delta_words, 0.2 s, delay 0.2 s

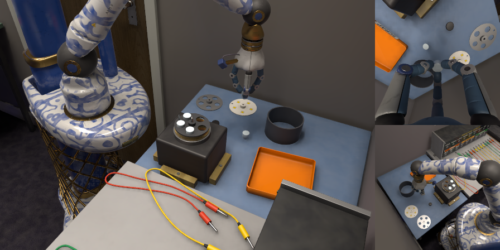R 171 598 852, -1 100 -1, 13 1 99, 18, tips 0 -17 146, 15 8 146, -15 9 146. Base. Camera 1516, -1 65 76, 100 1 0

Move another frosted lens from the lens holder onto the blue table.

R right 10 down 96 away 9 tipright 1 close 15t500505498i493496496m507495497 B500500500
